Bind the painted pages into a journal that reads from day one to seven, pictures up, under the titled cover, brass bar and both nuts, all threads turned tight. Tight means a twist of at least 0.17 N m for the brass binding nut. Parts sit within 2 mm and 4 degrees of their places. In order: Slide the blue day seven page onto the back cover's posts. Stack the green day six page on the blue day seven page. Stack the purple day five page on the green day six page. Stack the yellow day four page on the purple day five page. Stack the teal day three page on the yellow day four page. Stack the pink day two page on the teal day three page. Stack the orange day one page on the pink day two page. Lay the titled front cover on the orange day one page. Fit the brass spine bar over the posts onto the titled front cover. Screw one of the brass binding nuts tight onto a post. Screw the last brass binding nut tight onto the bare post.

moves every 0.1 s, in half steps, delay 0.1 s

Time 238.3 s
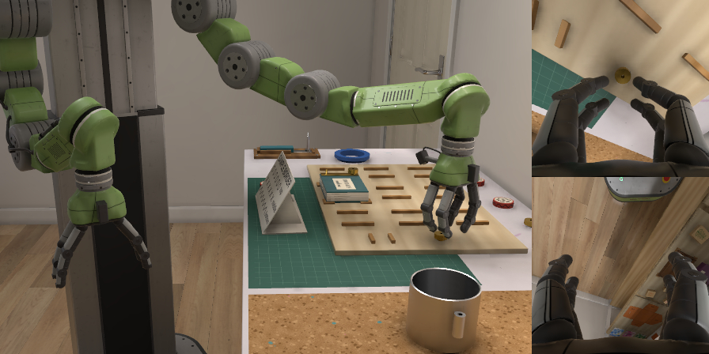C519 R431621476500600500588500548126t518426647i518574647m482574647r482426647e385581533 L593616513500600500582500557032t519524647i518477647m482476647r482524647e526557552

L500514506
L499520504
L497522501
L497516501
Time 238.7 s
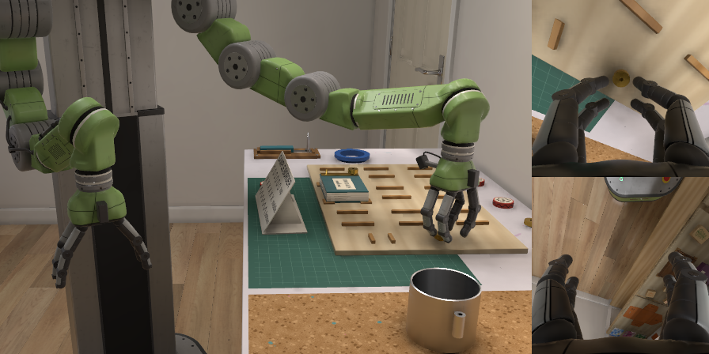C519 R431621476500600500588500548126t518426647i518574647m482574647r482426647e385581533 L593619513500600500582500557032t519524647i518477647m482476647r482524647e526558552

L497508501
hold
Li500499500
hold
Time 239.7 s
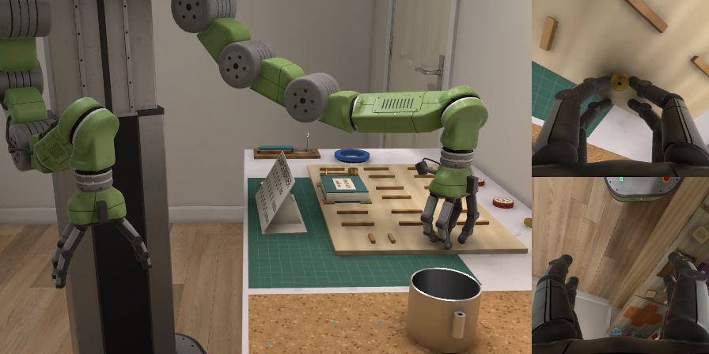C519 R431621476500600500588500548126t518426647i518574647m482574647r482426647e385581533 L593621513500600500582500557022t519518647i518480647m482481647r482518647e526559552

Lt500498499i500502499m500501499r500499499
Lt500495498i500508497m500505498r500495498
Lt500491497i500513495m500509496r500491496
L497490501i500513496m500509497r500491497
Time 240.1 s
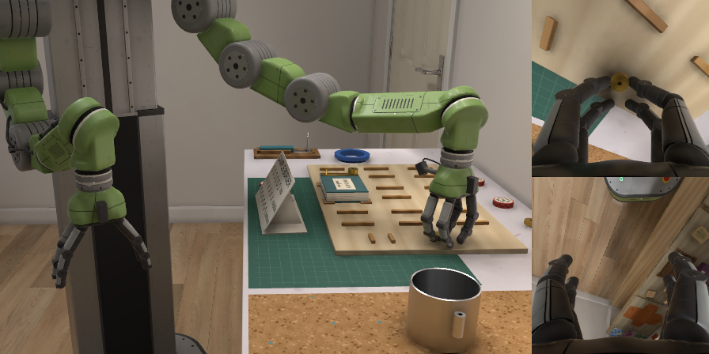C519 R431621476500600500588500548126t518426647i518574647m482574647r482426647e385581533 L593622513500600500582500557019t519516646i518481646m482487645r482512645e526559552

L497474501
L497452501500484500500t500492497
L494434506500454500500
L484436524500430500500
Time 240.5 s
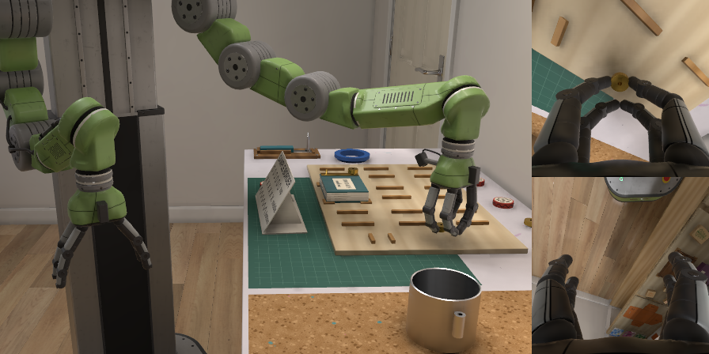C519 R431621476500600500588500548126t518426647i518574647m482574647r482426647e385581533 L593615514500600500576500565019t519516646i518482646m482492643r482507643e526558553

L471458554500422500500
L462478576500422500500
L457492585501422503500
L457498585501422503500
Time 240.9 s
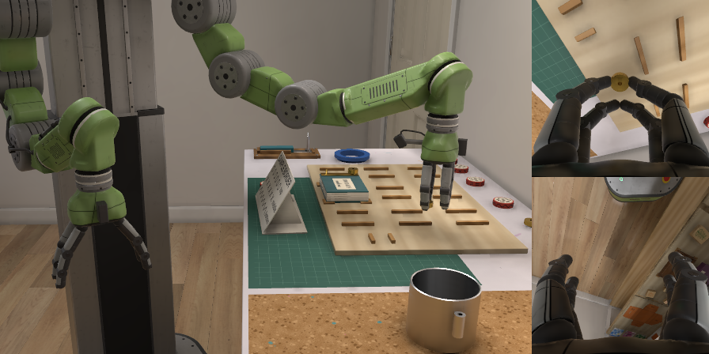C519 R431621476500600500588500548126t518426647i518574647m482574647r482426647e385581533 L587607526501600500530500595019t519516646i518482646m482492643r482507643e521563559

Re501502498 L455500584501422503500e456524547
L453500584501422503500
L453500584501422503500
L449502583501422503500
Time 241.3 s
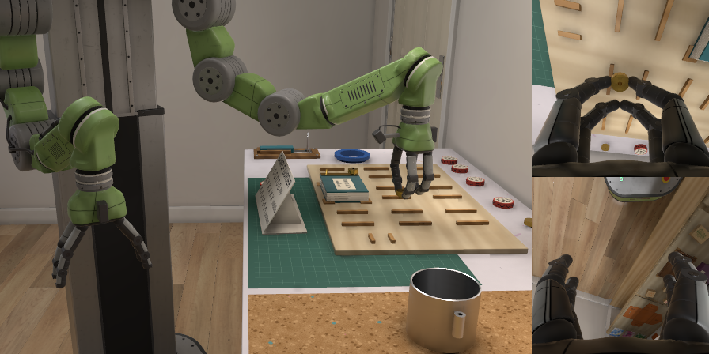C519 R431621476500600500588500548126t518426647i518574647m482574647r482426647e385581533 L577607546501600500466501594019t519516646i518482646m482492643r482507643e509572571

L448500580501422503500
L446500580501422503500
L444500579501422503500
L442500578501422503500
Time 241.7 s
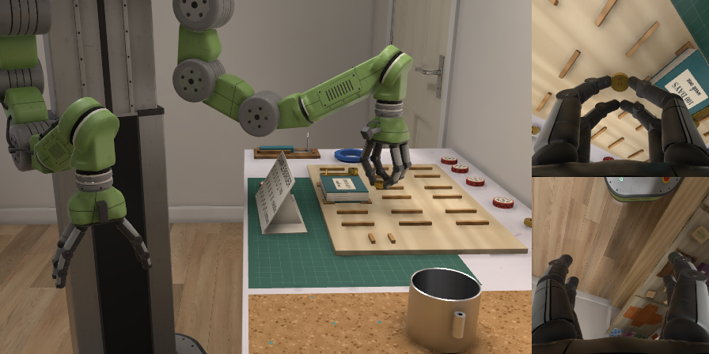C519 R431621476500600500588500548126t518426647i518574647m482574647r482426647e385581533 L567607560501600500425501566019t519516646i518482646m482492643r482507643e499573578

L442500578501422503500
L441500576499422502500
L439500575499422502500
L439500575501422503500
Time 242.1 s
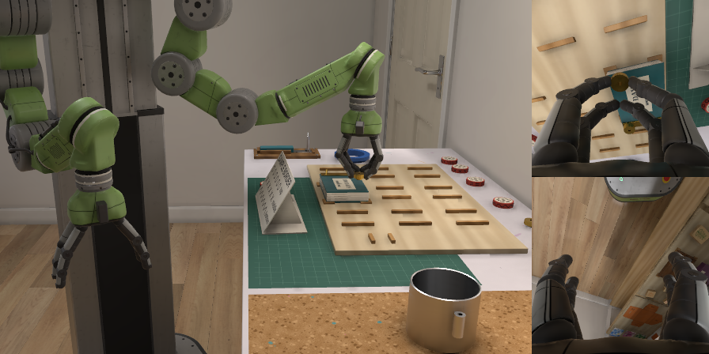C519 R431621476500600500588500548126t518426647i518574647m482574647r482426647e385581533 L554607578500600499400501508019t519516646i518482646m482492643r482507643e482573586

L439500575501422503500
L437500575501422503500
L437502575501422503500
L441502568501422503500
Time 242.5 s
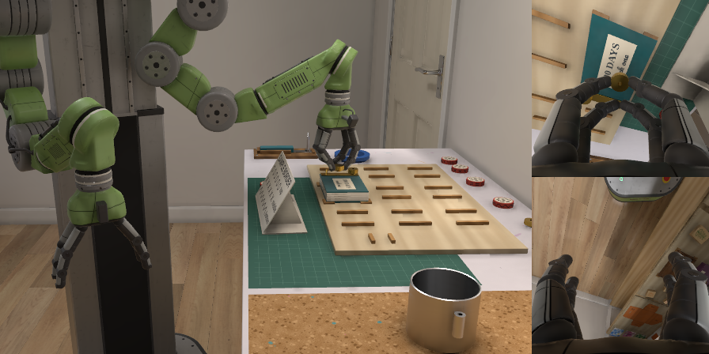C519 R431621476500600500588500548126t518426647i518574647m482574647r482426647e385581533 L542607592500600499409500459019t519516646i518482646m482492643r482507643e472572588

Re500502500 L451504558502422501500e460494494
L463506545502422501500
L474508530501422503500
L486506517501440503500
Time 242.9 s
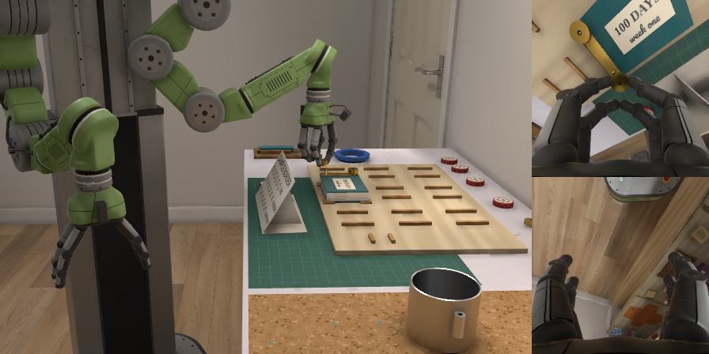C519 R431621476500600500588500548126t518426647i518574647m482574647r482426647e385581533 L533608604500600499453500412019t519516646i518482646m482492643r482507643e463573587

L494504506501470503500
hold
hold
hold
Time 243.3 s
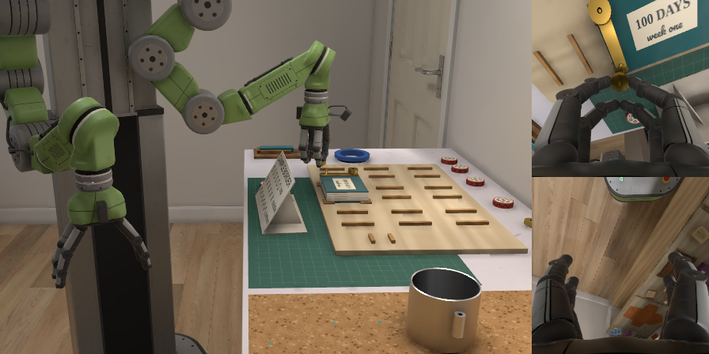C519 R431621476500600500588500548126t518426647i518574647m482574647r482426647e385581533 L532608605499600500465500406019t519516646i518482646m482492643r482507643e463573587

L509500497
L519502491
L519502491
L512502495
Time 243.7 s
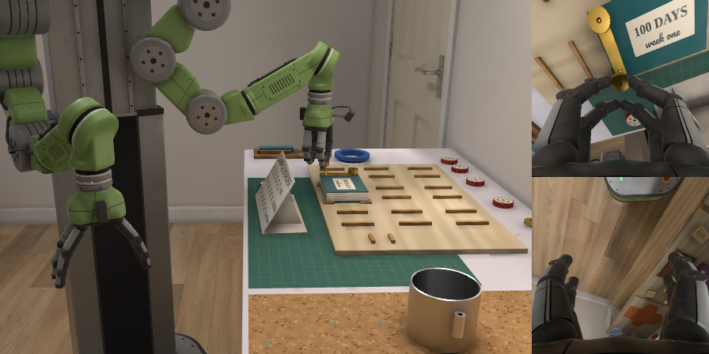C519 R431621476500600500588500548126t518426647i518574647m482574647r482426647e385581533 L535609603499600500465500406019t519516646i518482646m482492643r482507643e465574587

L505502497
L500500500
hold
hold
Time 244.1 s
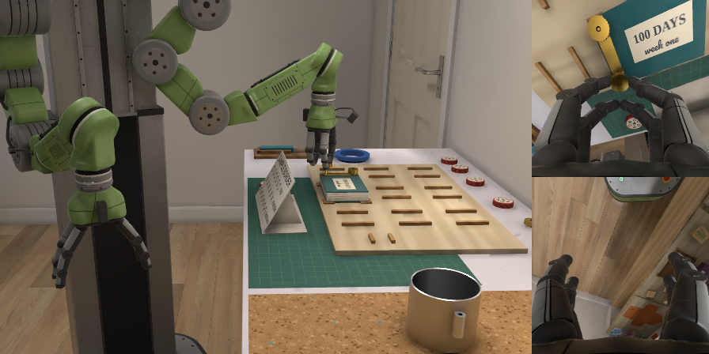C519 R431621476500600500588500548126t518426647i518574647m482574647r482426647e385581533 L536609603499600500465500406019t519516646i518482646m482492643r482507643e466574588

L497500501
L497502501
L497506501
L497508501
